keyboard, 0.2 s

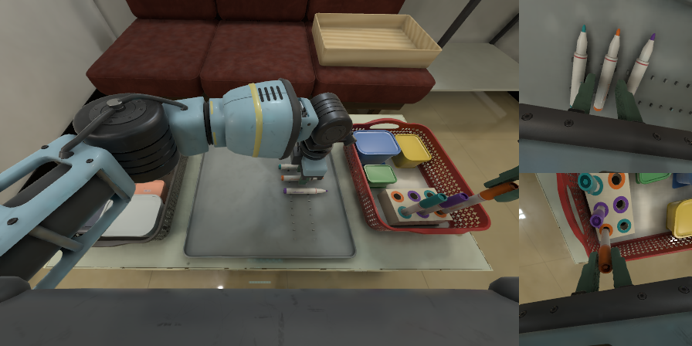R 450 294 133, 0 100 -2, -1 2 100, 18. L 122 435 245, 0 100 1, 0 1 -100, 30. Base. Head 0 60. Camera 467, 0 87 50, 100 0 0

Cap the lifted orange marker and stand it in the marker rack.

R> f15 x18 L> f8
